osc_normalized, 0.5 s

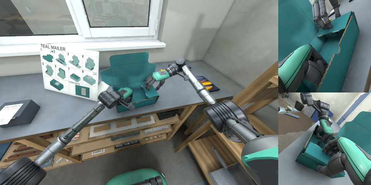R 561 -198 852, -4 37 -93, -7 93 37, 43, tips 15 17 124, 21 75 126, 4 75 125, -13 76 122, -28 78 109. L 543 -52 795, 23 -16 -96, -76 59 -28, 0, tips 21 -44 80, 18 -45 124, 6 -43 75, -10 -41 66, -22 -39 60. Base. Head -12 36. Camera 156 -17 1261, 68 -16 -71, -20 -98 3

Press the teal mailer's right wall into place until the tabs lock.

[-0.014, 0.091, -0.060, -0.524, -0.043, 0.003, 0.15, -0.002, 0.009, 0.001, 0.000, 0.000, 0.000, 0.000, 0.000, 0.000, 0.000, 0.000, 0.000, 0.000, 0.000, 0.000, 0.005, 0.000, -0.001, 0.000, 0.000, 0.000, 1.00, 0.000, 0.000, 0.000, -0.004, -0.026, 0.013, 0.000, 0.000, 0.000, 0.000, 0.000, 0.000, 0.000, 0.000, 0.000, 0.000, 0.000, 0.000, 0.000, 0.000]
